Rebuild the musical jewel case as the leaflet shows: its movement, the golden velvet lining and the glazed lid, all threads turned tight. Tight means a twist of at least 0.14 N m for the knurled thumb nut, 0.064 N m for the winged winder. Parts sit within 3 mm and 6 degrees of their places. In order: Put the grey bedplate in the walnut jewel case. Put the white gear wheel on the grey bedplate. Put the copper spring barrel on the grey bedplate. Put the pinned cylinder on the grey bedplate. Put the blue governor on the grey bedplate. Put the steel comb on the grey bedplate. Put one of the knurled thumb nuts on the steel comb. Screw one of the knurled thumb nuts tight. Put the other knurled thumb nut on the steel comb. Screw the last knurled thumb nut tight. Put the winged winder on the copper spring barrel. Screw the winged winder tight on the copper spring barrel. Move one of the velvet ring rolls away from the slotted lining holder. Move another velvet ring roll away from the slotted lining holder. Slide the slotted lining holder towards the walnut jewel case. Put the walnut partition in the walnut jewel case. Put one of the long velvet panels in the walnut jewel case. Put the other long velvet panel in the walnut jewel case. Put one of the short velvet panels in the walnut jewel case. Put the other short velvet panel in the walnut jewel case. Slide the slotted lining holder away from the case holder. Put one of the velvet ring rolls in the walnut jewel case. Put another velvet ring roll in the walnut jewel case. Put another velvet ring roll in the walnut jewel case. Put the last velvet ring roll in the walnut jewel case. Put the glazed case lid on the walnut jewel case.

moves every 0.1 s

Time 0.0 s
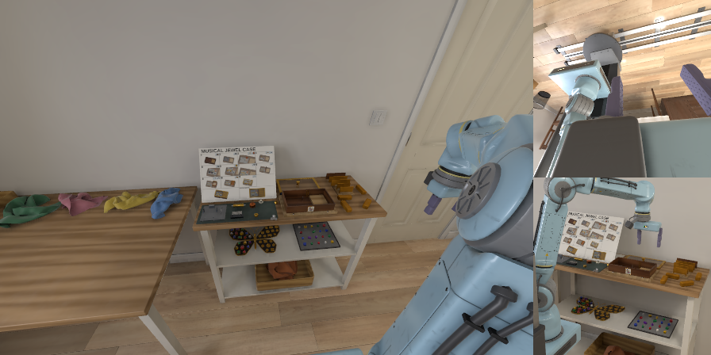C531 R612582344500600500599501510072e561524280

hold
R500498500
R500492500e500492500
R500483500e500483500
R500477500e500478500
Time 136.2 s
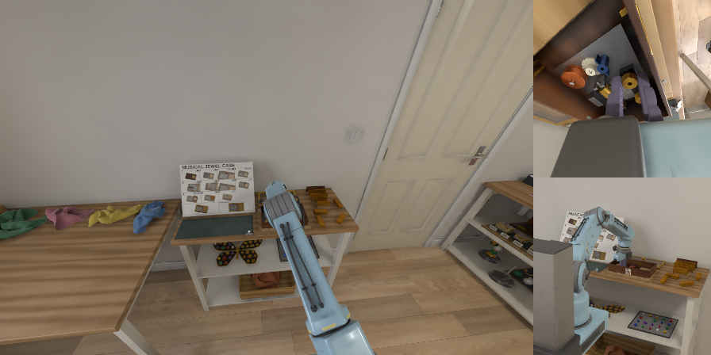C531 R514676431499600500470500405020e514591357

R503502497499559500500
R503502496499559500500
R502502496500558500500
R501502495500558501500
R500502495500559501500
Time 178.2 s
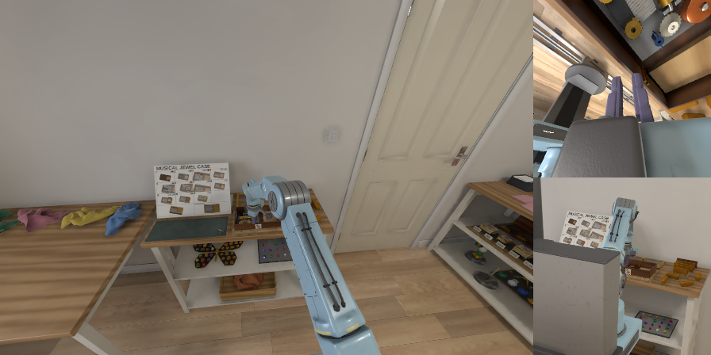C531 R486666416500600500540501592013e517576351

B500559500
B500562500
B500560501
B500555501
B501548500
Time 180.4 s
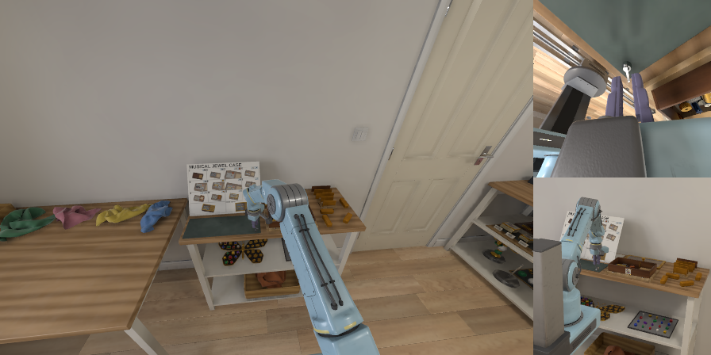C531 R486673416500600500541500591013e516579352

hold
R502506499500499499500
R503512499499498499500
R502514499
R501512500
R501507501
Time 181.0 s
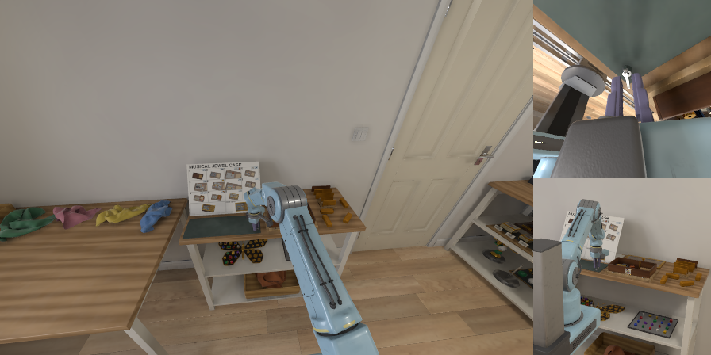C531 R487678416501600499539500592013e516582354

R501502503
R501499503
hold
hold
R500500500500500500487
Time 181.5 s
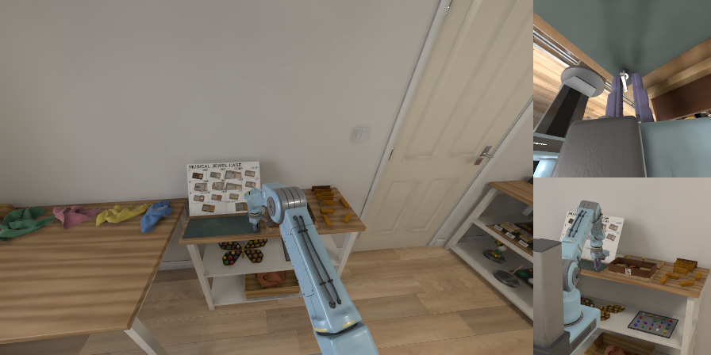C531 R487679417501600499539500592013e516583354

hold
hold
hold
hold
hold
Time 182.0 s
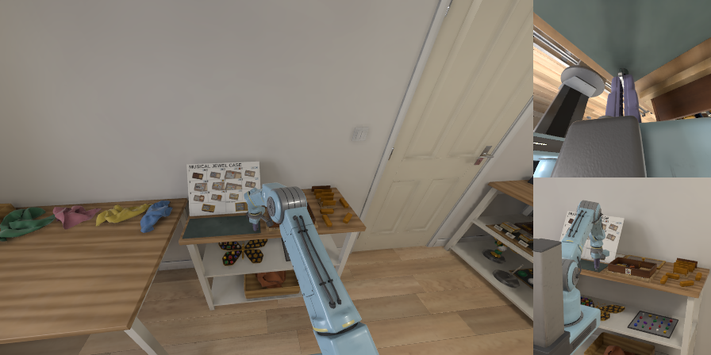C531 R487679417501600499539500592003e516583354

hold
hold
R500488500
R501475500500499500500
R506466503501496500500
R512468507501490500500
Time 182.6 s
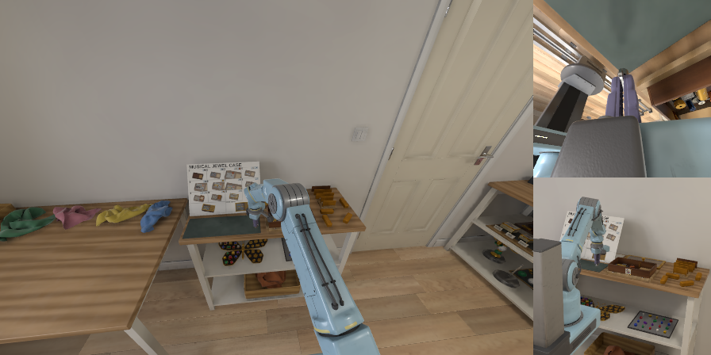C531 R488672417501600500538500592003e518578352

R521475515500482500500
R530486521501475500500
R537495526501469500500
R540498528502466500500
R542500530502464500500
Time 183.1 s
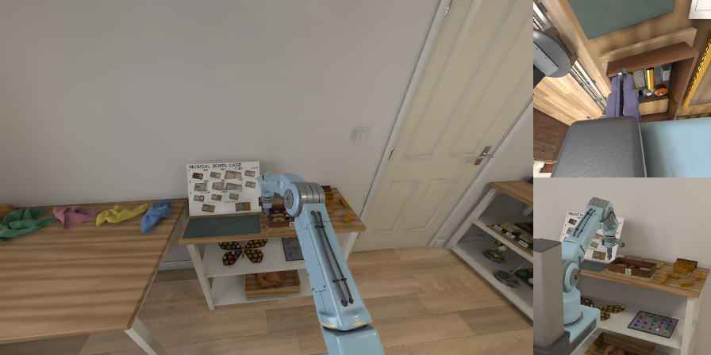C531 R502662427500600502496498600003e530580356

R542500530502464499500
R541500529502465499500
R539500529502466499500
R535505526502470499500
R528510521501476498500
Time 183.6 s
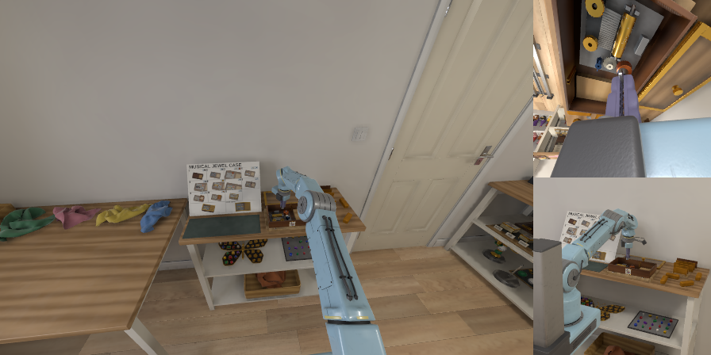C531 R526663444499600505433495574003e542595363

R518515514501484499500
R508517507501492499500
R503511502
R500504500500499500500
hold
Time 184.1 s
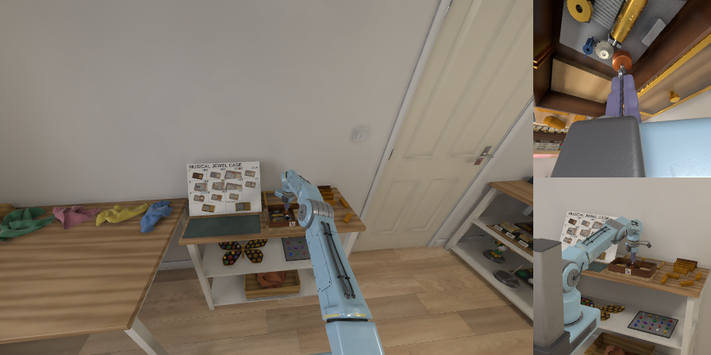C531 R531669448499600506423496563003e543604365

R500500500
hold
hold
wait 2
R501501501
R501502501499500499500
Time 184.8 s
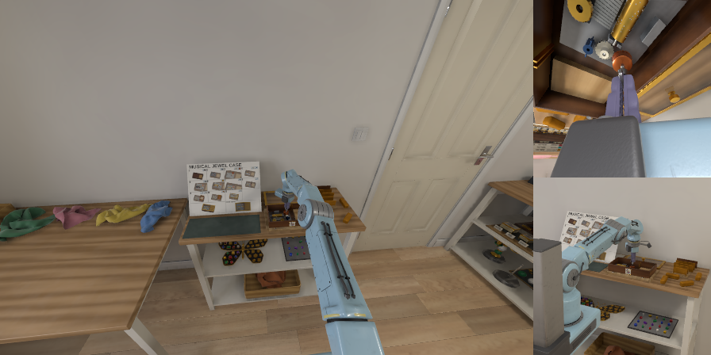C531 R531669448499600506422496563003e543605365

R500503501
R500504500
R500504500
R500503500
hold
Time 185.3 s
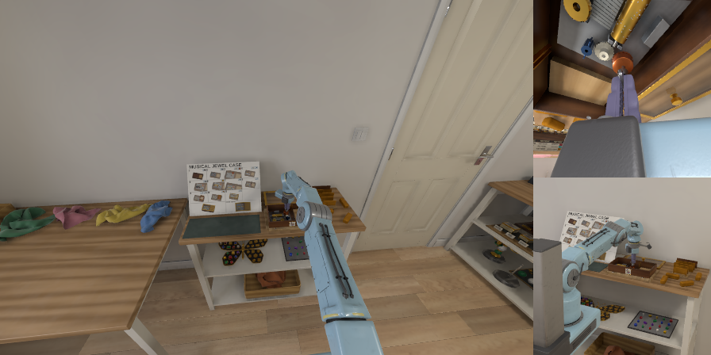C531 R531671448500600505422497563003e542607366

R500500500
hold
hold
R500500499500513501500
R500501499500527502500
R501501499500540502500e494494498
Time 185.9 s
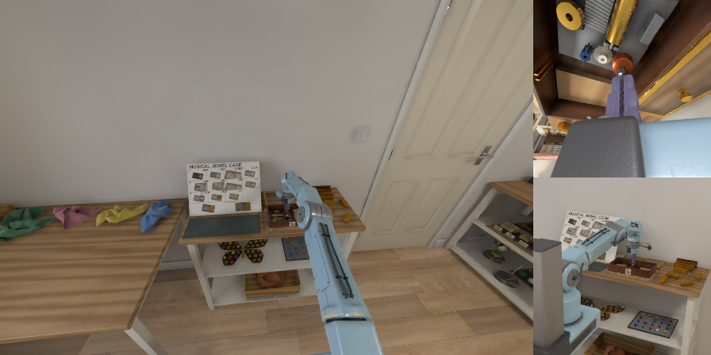C531 R531671448499600505436496577003e542607366

R500501498500550502500e486491497
R500500498500552502500
R499500498500551503500
R499501498500551503500
R498501498500551503500
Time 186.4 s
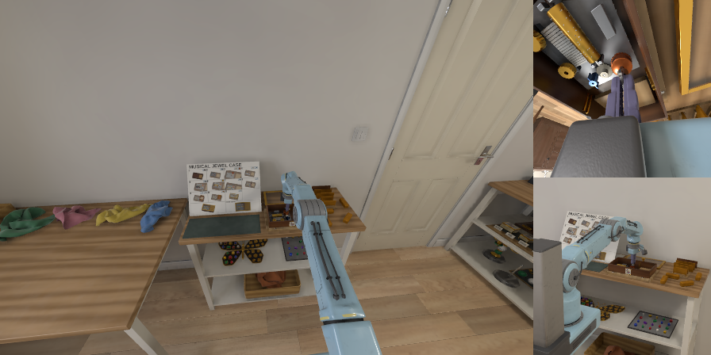C531 R531671447500600505525495597003e537602365

R498501498499551502500
R498501498499552503500
R498501499500553503500
R498501500500553503500
R498501500499553503500e489504500
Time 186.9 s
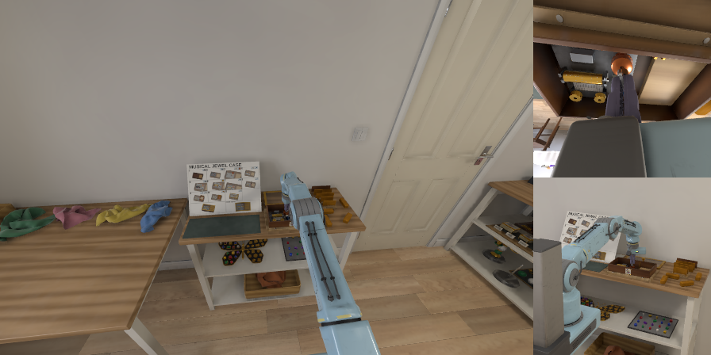C531 R530671446500600505594499534003e534601364

R498501501499553503500
R498501501500553502500
R498501501500553502500
R498501501500553503500
R499501502499553503500
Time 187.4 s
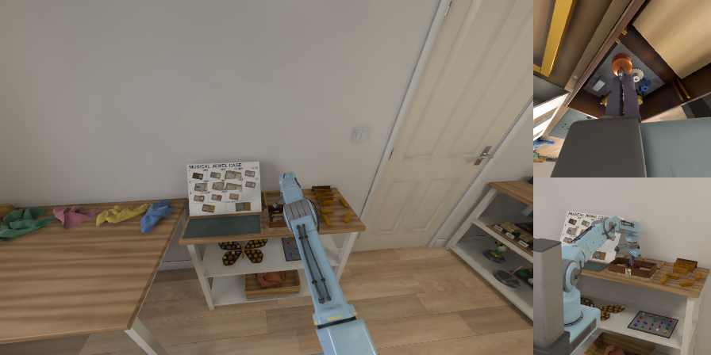C531 R529672447500600505585503448003e529604364

R499501502499553503500
R499501503500553503500
R500501502500553503500
R501501502500553504500
R501501502500553503500
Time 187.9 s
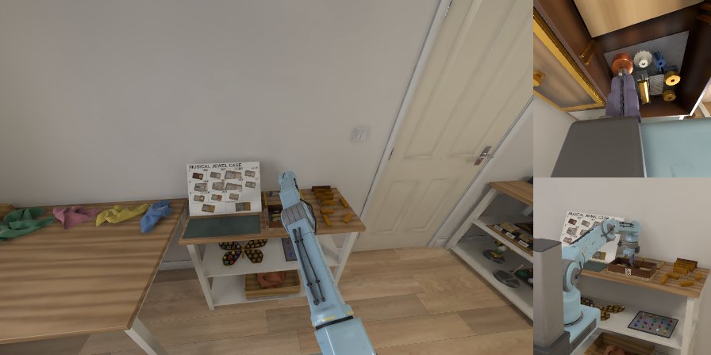C531 R529672448500600505494505400003e528608365

R502501502500553503500
R501501502500551503500
R502501501500551503500
R502501501500552503500
R501500501500552503500
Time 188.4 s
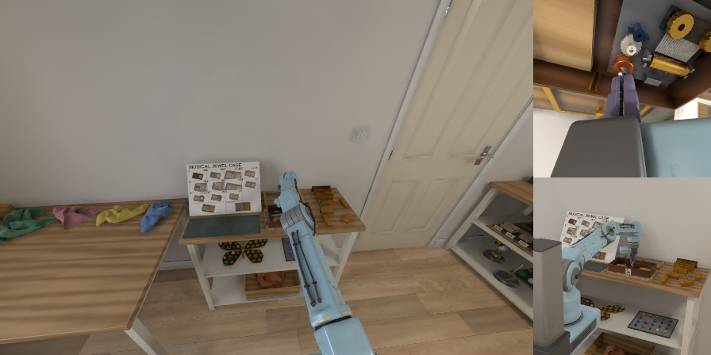C531 R530672448500600504414502450003e529612365

R502500501501553503500
R502500501501550503500
R502500501501541502500
R502499501502529501500
R501499501501514501500
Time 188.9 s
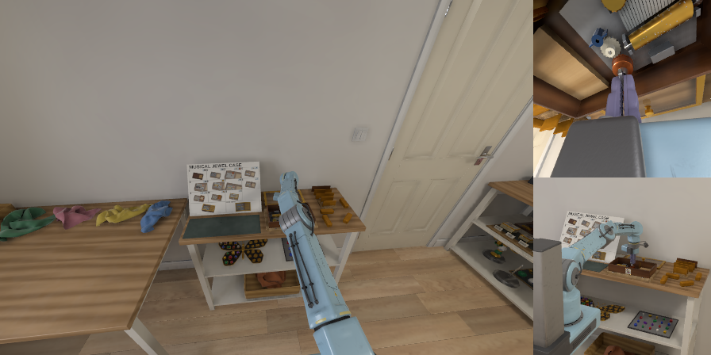C531 R530672448500600505404499527003e527612365

hold
R501499501501500500500
hold
hold
R501499501500500500511
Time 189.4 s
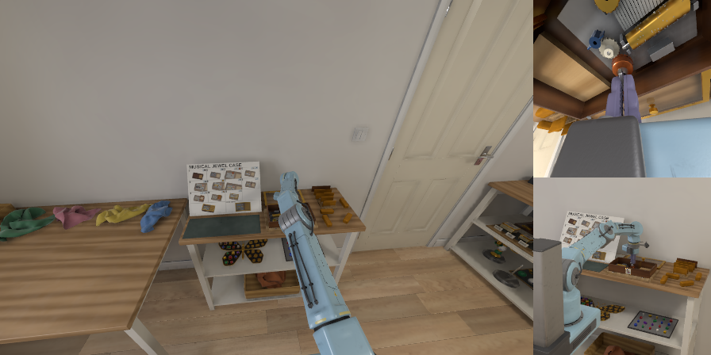C531 R531672448500600505405498531003e527611365

hold
R500500500
hold
R500498499
R501493496e490489496
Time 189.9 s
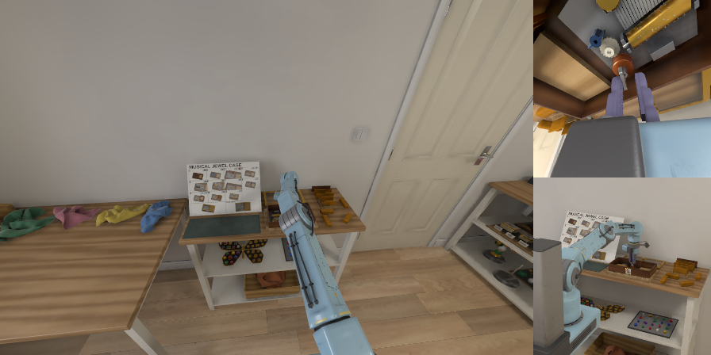C531 R531672449500600505405498531017e527611365

R501492495500495500500e489487495
R499495497500487499500e494494498
R499500500500475498500
R499501502500460498500
R500499502500451498500
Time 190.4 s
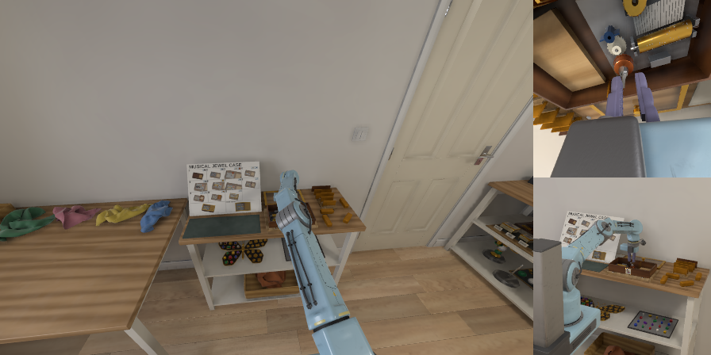C531 R531669448500600505400500494017e526608364

R501500502500448497500
R499500501500447497500
R499500501500448497500
R500499502500449497500
R498499501500448497500
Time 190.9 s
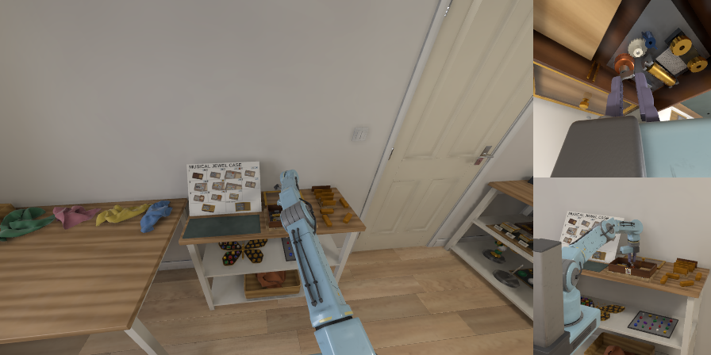C531 R531669448500600505441504420017e529608365

R498500501500448498500
R498500500500448498500
R499501500500448497500
R497500500500447497500
R497500499500448497500
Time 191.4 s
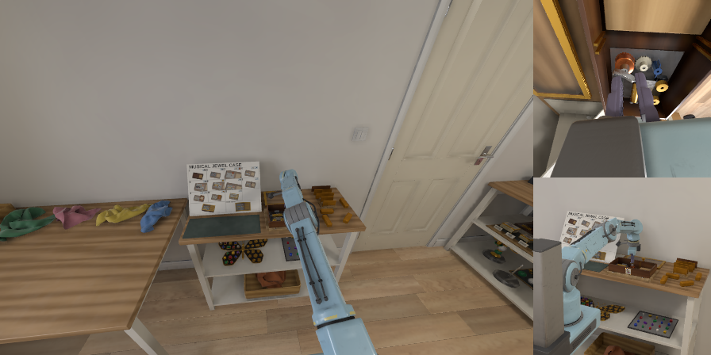C531 R529669449499600505543505410017e531608365

R498501499500448497500
R498500498501447497500
R499500498500448497500
R498499498500448497500
R499501497500448497510
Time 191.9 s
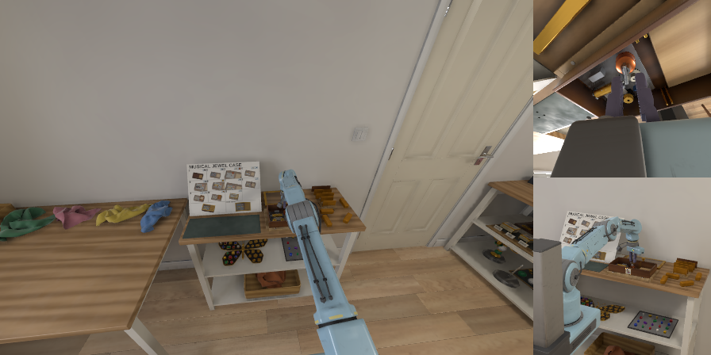C531 R528669448500600505599501485017e532605365

R499500496501447497500
R499499496501446497500
R500500496500445497500
R502501496500445497500
R503500496500446497500
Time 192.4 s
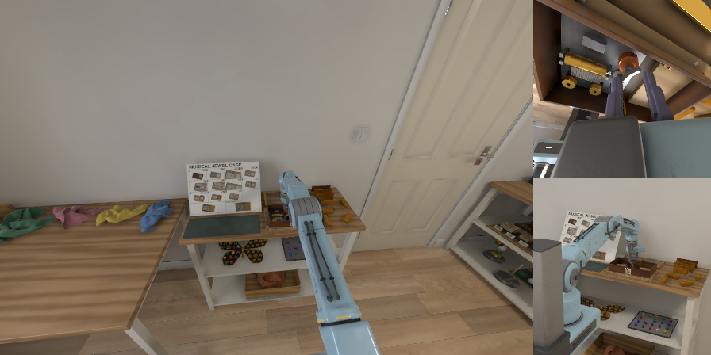C531 R528669446500600505565497576027e534599364

R504500496500446497500
R504500498501447497500
R505499499501448497500
R505500500500448497500
R506501501500449497500
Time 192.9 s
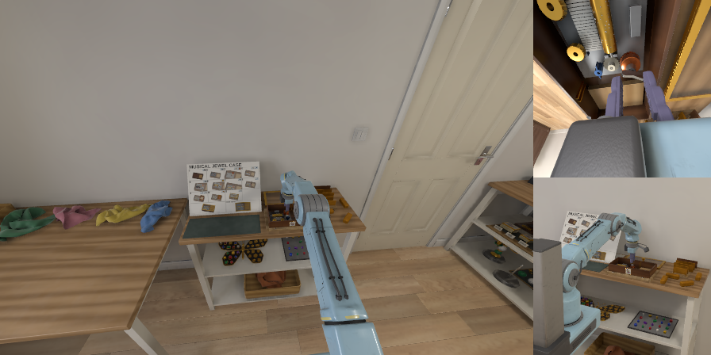C531 R531669445500600505472495596027e538596363

R506500502500452498500
R504499502500461498500
R502502502500473499500
R501508502500486499500
R500513502
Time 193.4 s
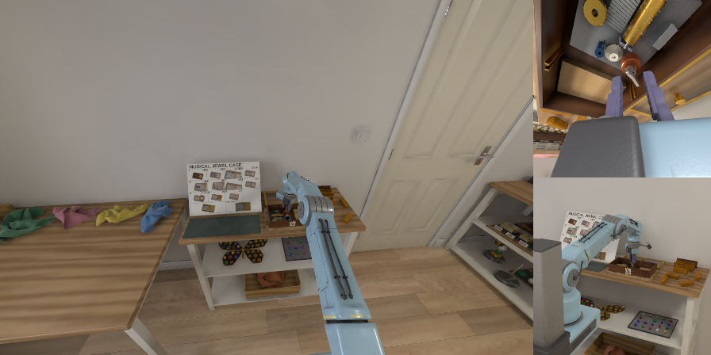C531 R533671446500600505421497562027e541599364

R495511505
R492504506500500501473
R494500504
R497500501500500500500
hold
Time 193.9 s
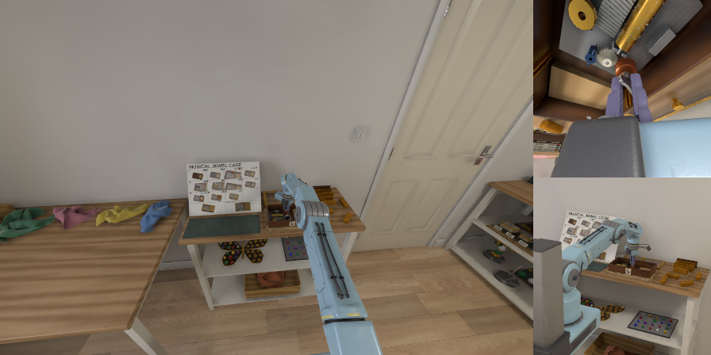C531 R531673447500600505421497561012e540605365

R498500501
hold
hold
hold
R501491498500500500510
R504484495
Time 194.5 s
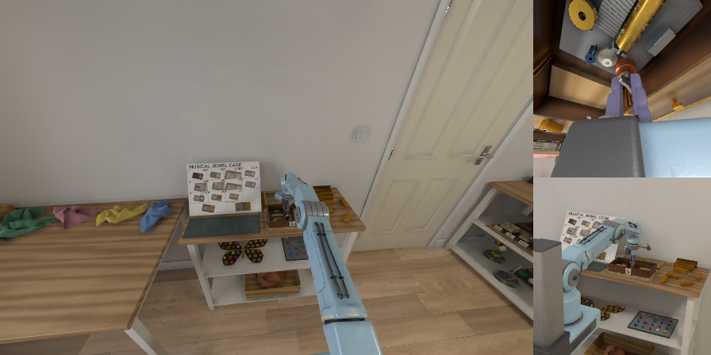C531 R531673447500600505421497561011e540604365

R504486495
hold
hold
hold
hold
hold
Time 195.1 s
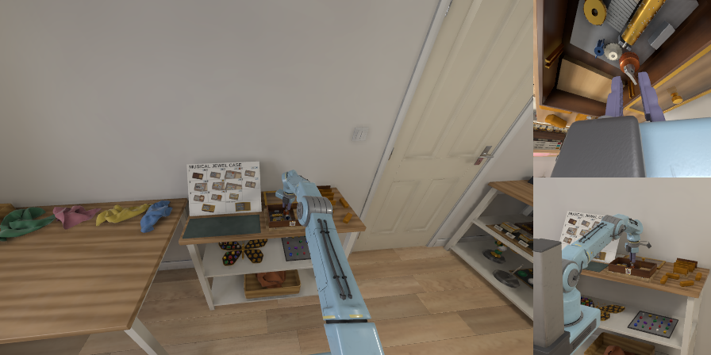C531 R532669446500600505421497561021e541599364

hold
R501499502500495500500
R502498503501490500500
R502499502500488500500
R501500501500488500500
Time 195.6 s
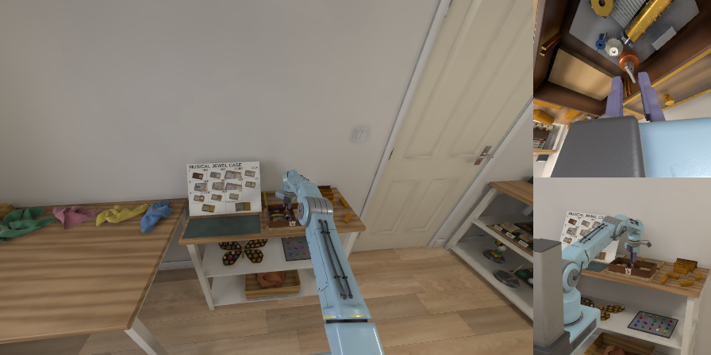C531 R532668447500600505414497551021e541600365

R500506501500493500500
R500509501
R500510501
R499509500500500500500
R496506501
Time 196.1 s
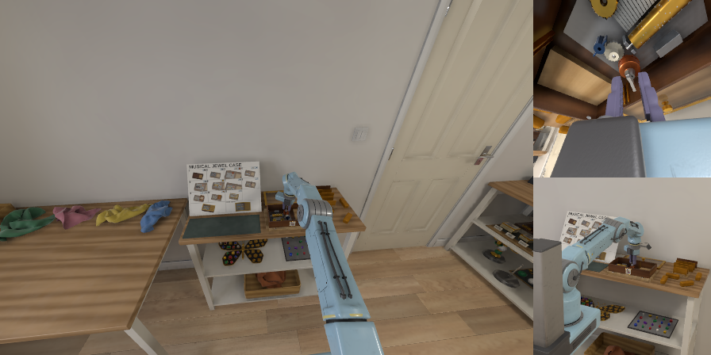C531 R532673447499600505411497546021e542603365

R494503503
R495501503
hold
hold
R498500501500499500479
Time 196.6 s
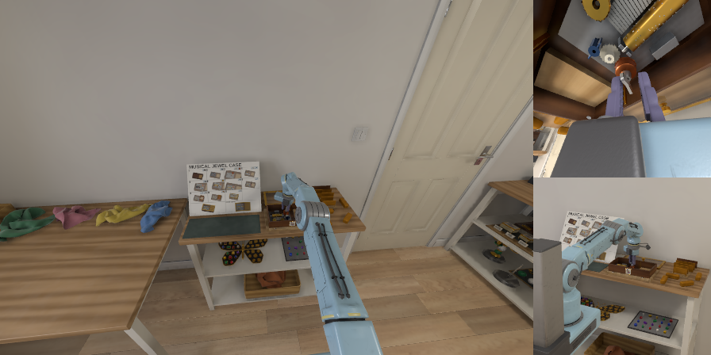C531 R531673448500600505411497546021e540606366

hold
hold
hold
hold
hold
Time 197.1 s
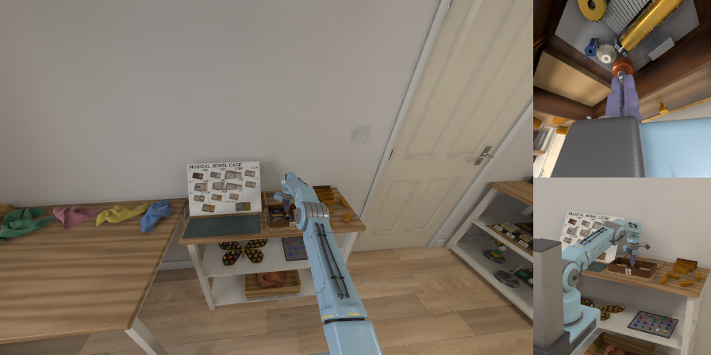C531 R530673448500600505411498545003e540606366

hold
hold
R501501500500513501500
R501501500500527502500
R501502500500539503500
R500502500500547503500e494498498
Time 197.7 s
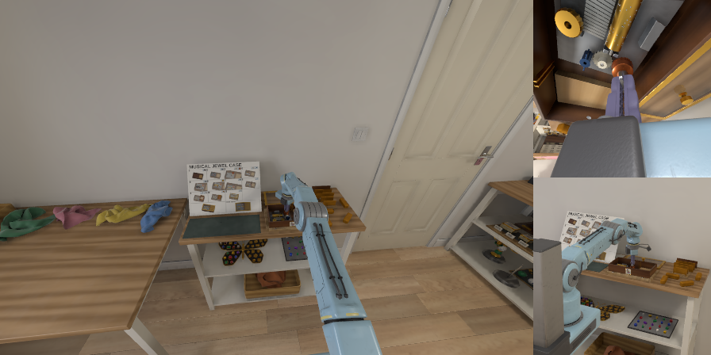C531 R530673448500600505438496579003e539606366

R500502500500551504500
R500502500500552504500
R500502500500552504500
R501502501500553504500
R501502501501554503500
